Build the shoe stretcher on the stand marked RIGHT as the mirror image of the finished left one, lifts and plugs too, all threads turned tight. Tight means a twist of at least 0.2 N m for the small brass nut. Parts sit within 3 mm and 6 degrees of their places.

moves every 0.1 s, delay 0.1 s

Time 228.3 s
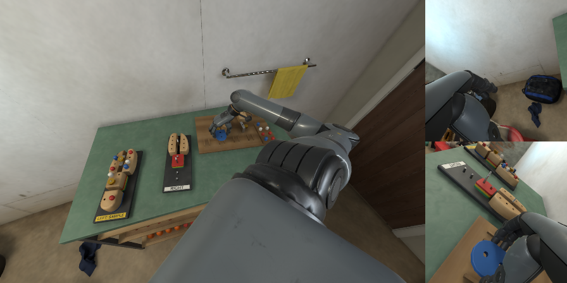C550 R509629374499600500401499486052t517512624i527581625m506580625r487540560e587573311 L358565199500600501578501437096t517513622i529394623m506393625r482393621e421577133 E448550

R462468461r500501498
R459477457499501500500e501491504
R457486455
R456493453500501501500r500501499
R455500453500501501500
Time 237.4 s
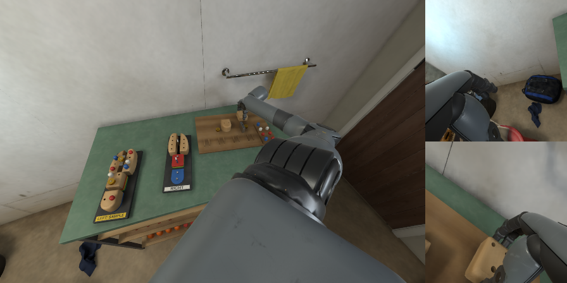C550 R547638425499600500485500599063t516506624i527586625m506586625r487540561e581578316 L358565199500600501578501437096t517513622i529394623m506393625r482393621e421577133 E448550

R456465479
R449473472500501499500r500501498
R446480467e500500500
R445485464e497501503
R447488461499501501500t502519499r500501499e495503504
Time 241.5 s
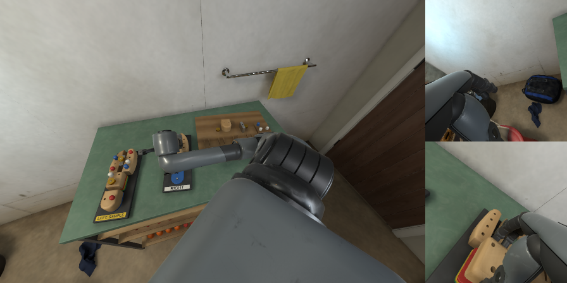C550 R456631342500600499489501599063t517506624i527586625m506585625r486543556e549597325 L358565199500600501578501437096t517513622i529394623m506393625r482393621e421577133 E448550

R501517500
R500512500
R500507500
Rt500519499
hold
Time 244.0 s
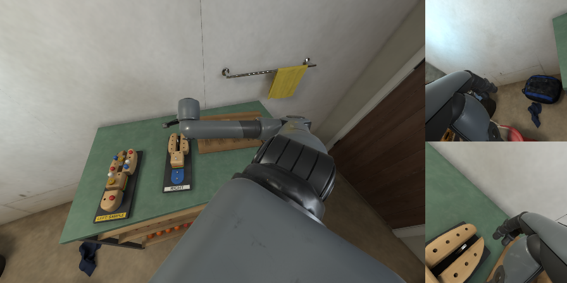C550 R471618372500600499457501591078t517500624i528593625m506594624r487540567e570577327 L358565199500600501578501437096t517513622i529394623m506393625r482393621e421577133 E448550

R544499550500480501500
R548506545501480500500
R551512540501481500500
R552520532501483500500
R550528523501484500500
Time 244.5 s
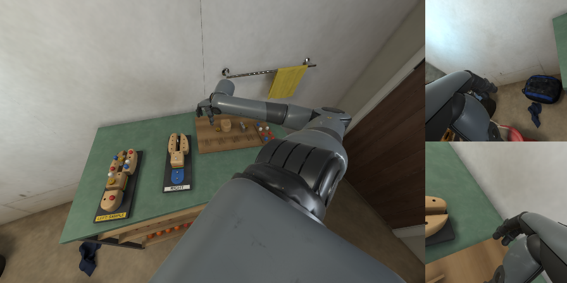C550 R497623394499600499429500570078t517500624i528593625m506594624r487540567e583567320 L358565199500600501578501437096t517513622i529394623m506393625r482393621e421577133 E448550

R539532514500487500500
R523531506500492500500
R509523501500496499500
R502511500500498499500
hold
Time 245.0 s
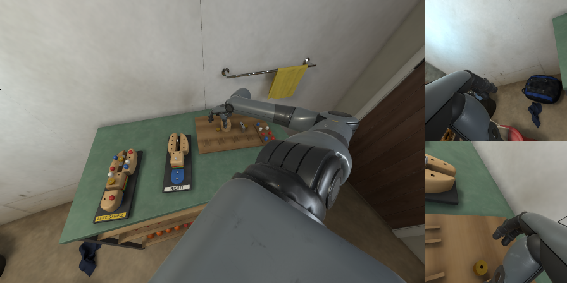C550 R508636398499600499420500559078t517500624i528593625m506594624r487540567e584569318 L358565199500600501578501437096t517513622i529394623m506393625r482393621e421577133 E448550

hold
hold
Rt500505500i500496500m500494500
R500501500t500510500i499490500m500489500
Rt500511500i499489500m500488500
R500501500t500510500i499489500m500488500
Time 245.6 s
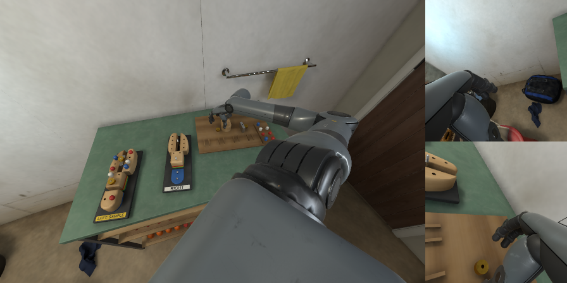C550 R508636398500600499419500559060t517508624i527585625m506584625r487540567e584569318 L358565199500600501578501437096t517513622i529394623m506393625r482393621e421577133 E448550

R500501500t500510500i499489500m500488500
R500502500t500510500i499488500m500489500
Rt500509500i499494500m500495500
R500501500t500499500m500499500
R500501500t501504499i500496499m500496499r500500499
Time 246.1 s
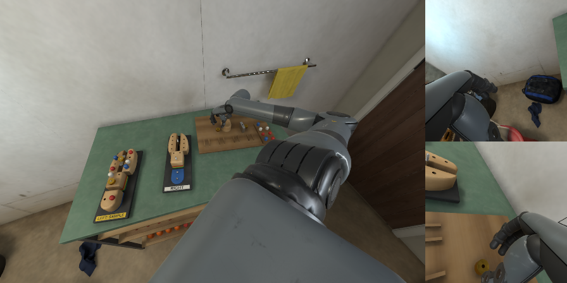C550 R508636398500600499419500559036t517520624i526572625m506572625r487540567e584569318 L358565199500600501578501437096t517513622i529394623m506393625r482393621e421577133 E448550

Rt500501500i500498500m500498500r500500501
R501501500t500504500i500497500m500499500r500500501
R500502500t500510498i500495499m500497499r500500498
Rt500501500i500500499m500499500r500500499
R500502500t500500501i500502500m500501500
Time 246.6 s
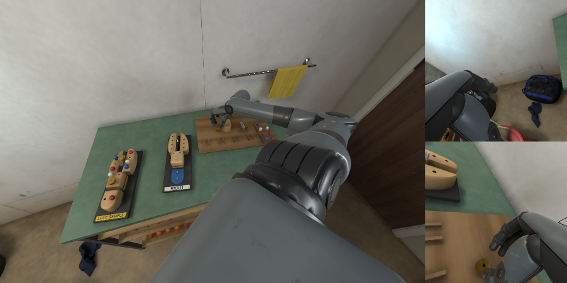C550 R508637398500600499419500559024t517527623i525567624m506568624r487540565e584569318 L358565199500600501578501437096t517513622i529394623m506393625r482393621e421577133 E448550

R501505500501500500500t500497501m500502501r500500501
R501510499
R500516500
R500520500
R500517500
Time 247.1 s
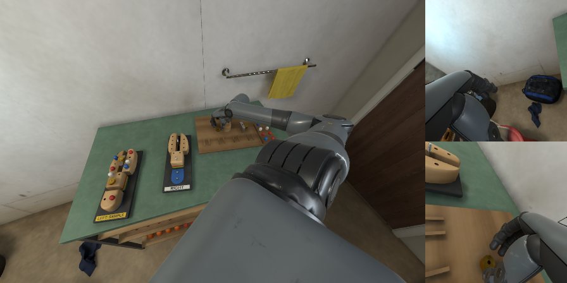C550 R508644398500600500419500559030t517524624i526570625m506570625r487540566e583573318 L358565199500600501578501437096t517513622i529394623m506393625r482393621e421577133 E448550

R500512500
R500506500
hold
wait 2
Rt500506500i500495500m500495500
hold
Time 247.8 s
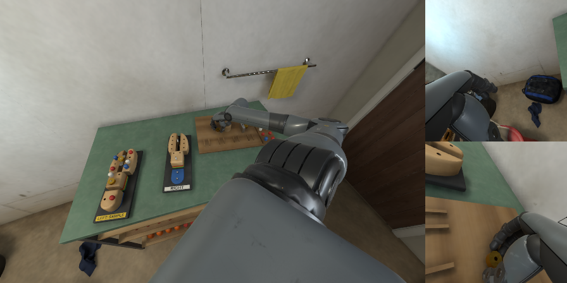C550 R508647398500600500419500559030t517524624i526570625m506570625r487540566e582574317 L358565199500600501578501437096t517513622i529394623m506393625r482393621e421577133 E448550

Rt500506500i500495500m500495500
Rt500505500i500495500m500495500
Rt500501500i500499500m500499500
Rt500505498i500498499m500497498
Rt501511497i500496499m500496498r500500497
Rt501514496i500494498m500494497
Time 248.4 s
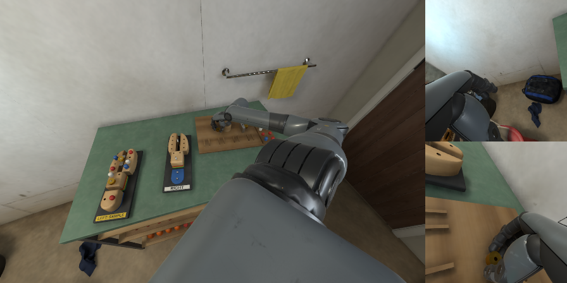C550 R508647398500600500419500559019t517529624i525565625m506565625r487540566e582574317 L358565199500600501578501437096t517513622i529394623m506393625r482393621e421577133 E448550

R500494499500499501500r500500497
R499484499500496501500i499493498m500493497r500500497
R495473495500488500500m500493498r500500497
R487463486500476499500r500500497
R479461475500465500500r500500497
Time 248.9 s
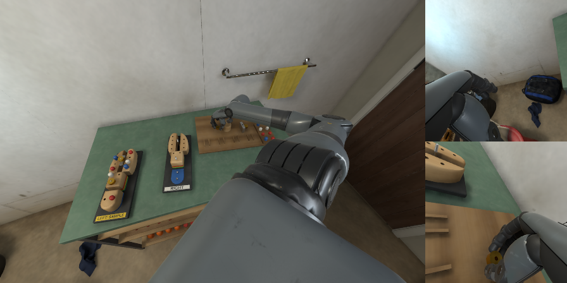C550 R507639396499600500413499549018t516530623i525564624m506564624r487540561e583568319 L358565199500600501578501437096t517513622i529394623m506393625r482393621e421577133 E448550

R471466466499457500500
R468474462499453500500r500501498
R467481461499451500500
R467486461499451500500
R467489462499451500500t502513496r500501499
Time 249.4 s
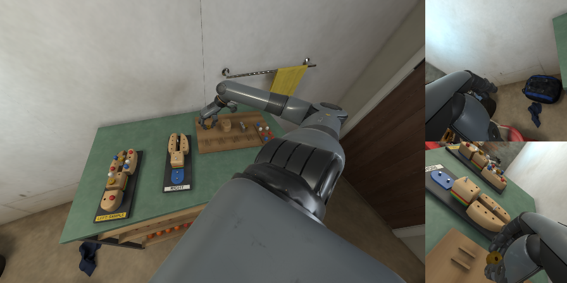C550 R491625378499600501405500470017t516530623i525564624m506564625r487541558e575567328 L358565199500600501578501437096t517513622i529394623m506393625r482393621e421577133 E448550

R468492462499451500500
R468494462499452500500
R466496460499452500500
R465498459499451500500
R464500458500453500500e448511515
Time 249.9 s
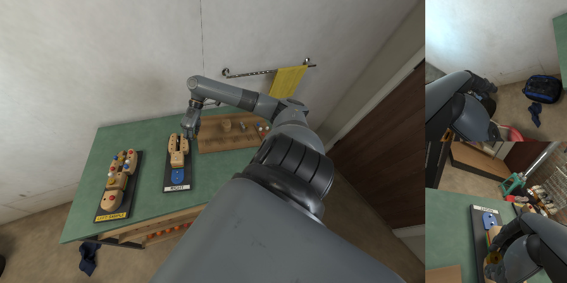C550 R474621357499600500464499407017t517530623i525564624m506564625r487542557e553574339 L358565199500600501578501437096t517513622i529394623m506393625r482393621e421577133 E448550

R463503456500457500500e449499515
R468506462500465499500e456491513
R478510473500476500500e467492508
R488509485500486500500e481497503
R496504494e493498501
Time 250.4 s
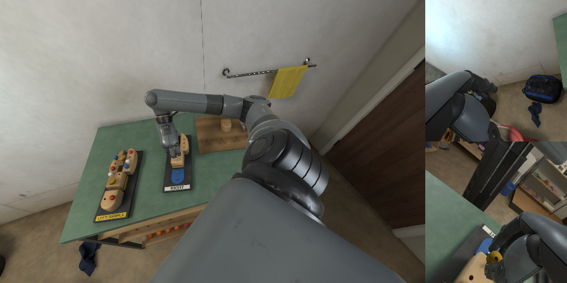C550 R458625339500600500528500404017t517530623i525564624m506564625r487542557e533572345 L358565199500600501578501437096t517513622i529394623m506393625r482393621e421577133 E448550

Rt502510498i500495499m500494498r500501499
Rt501508498i500496499m500495498
R500500500
R500501501499500501500
R500504501
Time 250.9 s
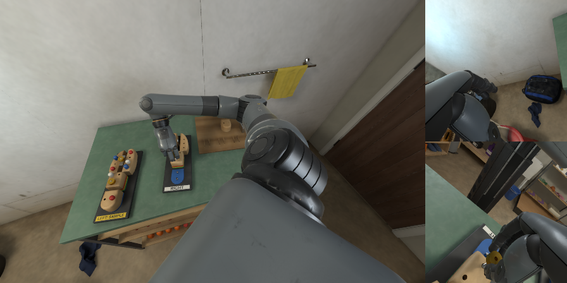C550 R457625338500600500530500405018t517530623i525564625m506564625r486543556e532572345 L358565199500600501578501437096t517513622i529394623m506393625r482393621e421577133 E448550

R500505501
R500505501
R500505500
R500505500
R500505500
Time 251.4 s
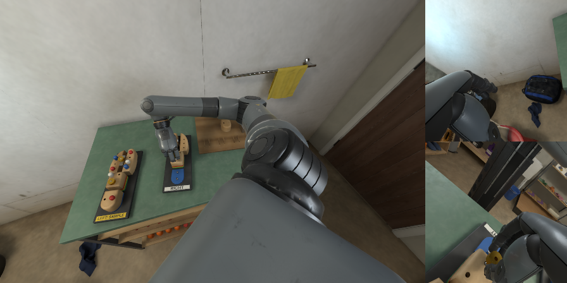C550 R457628338499600499530499405018t517530623i525564625m506564625r486543556e532573344 L358565199500600501578501437096t517513622i529394623m506393625r482393621e421577133 E448550

R500505500
R500505500
R500505500
R501504500
hold
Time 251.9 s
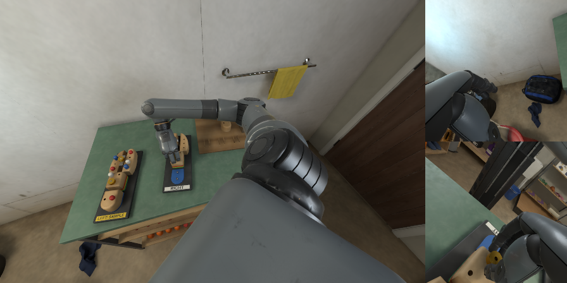C550 R457631338499600499530499405018t517530623i525564625m506564625r486543556e532574344 L358565199500600501578501437096t517513622i529394623m506393625r482393621e421577133 E448550

hold
R500501500500506500500t501511497i500495499m500494498
R500501500500518500500t501512497
R500501500500531500500t501513496i500494498m500493497
R500501500500542500500t502515496i500493498m500492497
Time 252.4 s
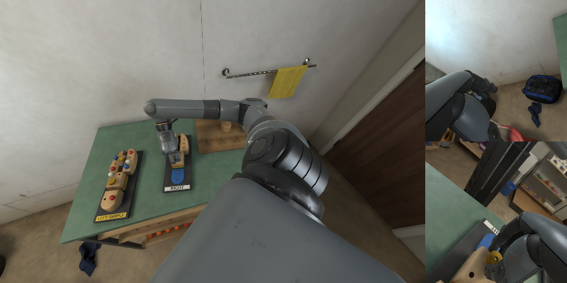C550 R457631338499600499513499401018t517530623i525564625m506564625r486543556e537574343 L358565199500600501578501437096t517513622i529394623m506393625r482393621e421577133 E448550

R500501500500549501500
R500501501500551501500
R500501501501552501500
R500501501501552500500
R499502502501552501500
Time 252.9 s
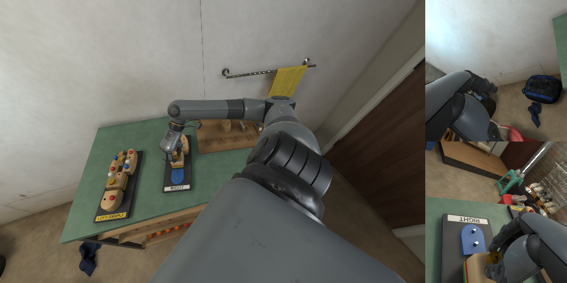C550 R457631338499600501430500429017t517531623i525564624m506564624r486543556e559567339 L358565200500600501578501437096t517513622i529394623m506393625r482393621e421577133 E448550

R499502502501552501500
R500501501500551501500
R499501500500551502500
R499501501501552501500
R499501501501552501500
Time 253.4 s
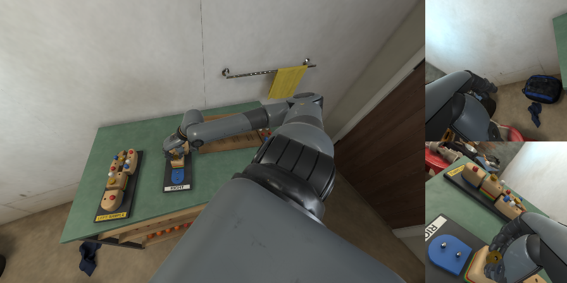C550 R457631338500600501401500514017t517531623i525564624m506564624r486543556e571572330 L358565200500600501578501437096t517513622i529394623m506393625r482393621e421577133 E448550

R499501502502553501500
R500500502502553500500
R500500502501552500500t500515495
R500500503501552500500
R500500502501546500500
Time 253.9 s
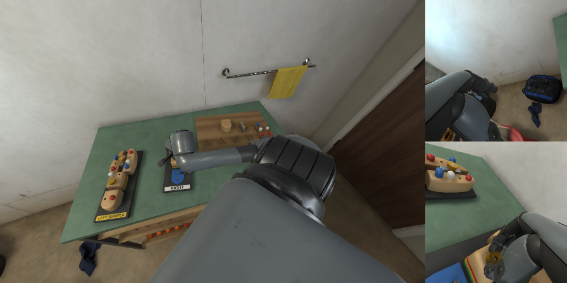C550 R457631338500600500455500589017t517530624i525564624m506564624r486543556e556601318 L358565200500600501578501437096t517513622i529394623m506393625r482393621e421577133 E448550

R501500501501537500500
R501500501501525500500
hold
hold
R502500501500500500500
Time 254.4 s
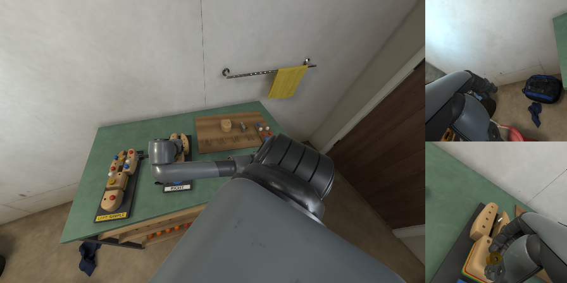C550 R457631338500600501501499600017t516530623i525563624m506564624r486543556e544608314 L358565199500600501578501437096t517513622i529394623m506393625r482393621e421577133 E448550

hold
hold
R502499501499498500500t501508498i500497499m500496499
R502499501498494500500t500499500i500499500m500499500
R502499501499484500500i500501500m500501500
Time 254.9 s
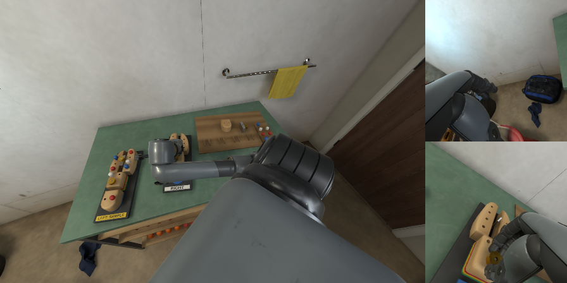C550 R457631338500600500500500600018t517529623i525563624m506564625r486543556e545608314 L358565199500600501578501437096t517513622i529394623m506393625r482393621e421577133 E448550

R502499501500473500500t499499500i500502500m500502500e530481513
R502500501500459500500t499499500i500502500m500503500
R501500500499449500500t500498500i500503500m500503500
R500500499499444500500t500497500i500503500m500503500
R500499499499443501500
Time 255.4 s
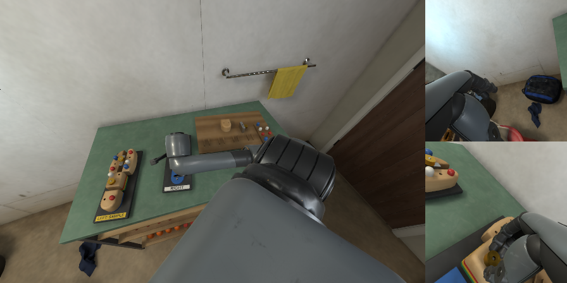C550 R457631338501600500439501579025t516526624i525567625m506567625r486543556e565592321 L358565199500600501578501437096t517513622i529394623m506393625r482393621e421577133 E448550

R500499498499443501500r500499502e525439525
R500499498499444501500m500501500r500499505
R500499500499448501500r500499505
R500498502499453501500r500499505
R500498502499455501500r500499504e482479517
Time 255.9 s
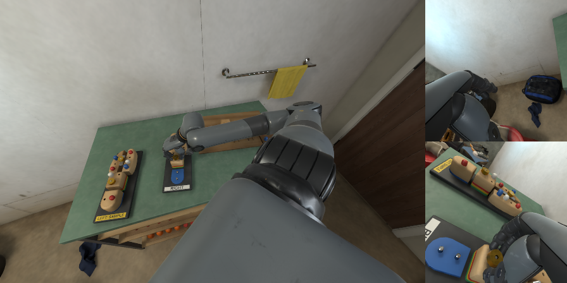C550 R458632338502600501400502492028t516524624i525569625m506569625r487542561e567563335 L358565199500600501578501437096t517513622i529394623m506393625r482393621e421577133 E448550

R500498500499455501500r500499504
R499498499498452501500
R499498499498448501500
R499498499499445501500
R499498500499444500500
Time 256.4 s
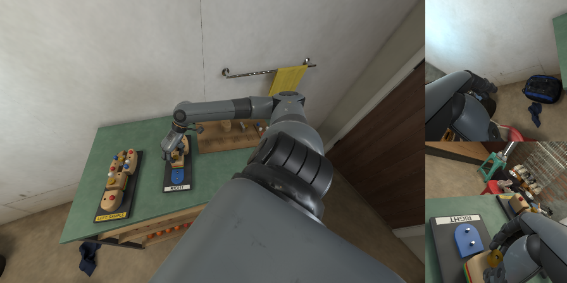C550 R458631338500600501443500418029t516524624i525569625m506569625r487541565e552569341 L358565199500600501578501437096t517513622i529394623m506393625r482393621e421577133 E448550

R498499500499444500500i500501500r500500501
R498499499499443500500
R499499499500446500500e456502505
R499498500500455500500e465489507
R499498500500467500500e475481508
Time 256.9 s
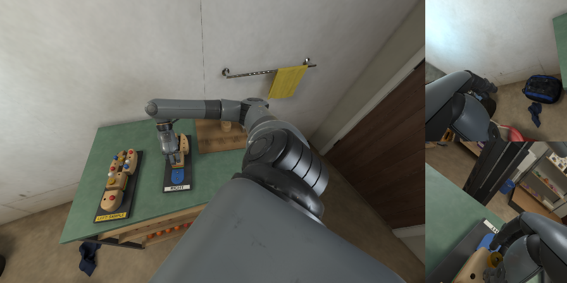C550 R458631338499600500538500407029t516524624i526570625m506569625r487541566e529572345 L358565199500600501578501437096t517513622i529394623m506393625r482393621e421577133 E448550

R500499500500482500500
hold
hold
hold
Rt501504500i500497500m500496500
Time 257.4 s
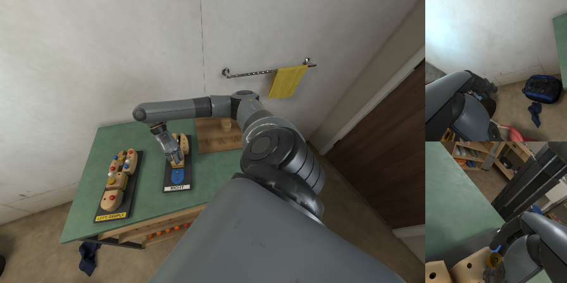C550 R457631338499600500558500418029t516524624i526570625m506569625r487541566e526569346 L358565199500600501578501437096t517513622i529394623m506393625r482393621e421577133 E448550

R499500499500502499500t501506500i500495500m500495500
R498500498500503499500m500495500
R499500499500503500500t500505500i500495500m500494500
R500500500499504500500t500499500i500495500m500494500
R500500500500505500500t500501500i500499500m500499500
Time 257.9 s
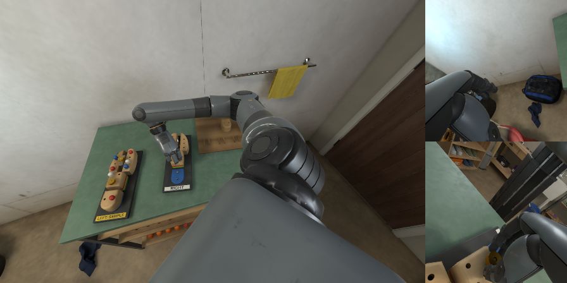C550 R457631338500600500554500416019t517528624i525564625m506564625r487541566e526569346 L358565199500600501578501437096t517513622i529394623m506393625r482393621e421577133 E448550

R500500500500509500500t500508498i500498499m500497498
R500500501500517500500t501515496i500496498m500495497r500500497
R500501500500527501500t502516496i500494498m500493497
R500500499500539501500t502511497i500495499m500495498r500500497
R501500499500548500500r500500497
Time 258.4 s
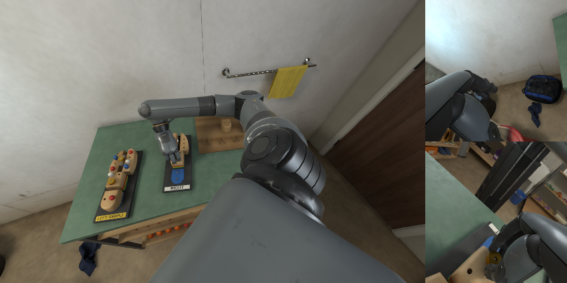C550 R457631338499600500524500403017t517530624i525564624m506563625r487541564e535568345 L358565199500600501578501437096t517513622i529394623m506393625r482393621e421577133 E448550

R501500500500551500500t501512496i500494498m500494497r500500497
R500500500501551501500t502515496i499493498m500493497r500500497
R500500500501551501500r500500497
R500500500501552501500t502515496
R500500501501552500500i499492498r500501497
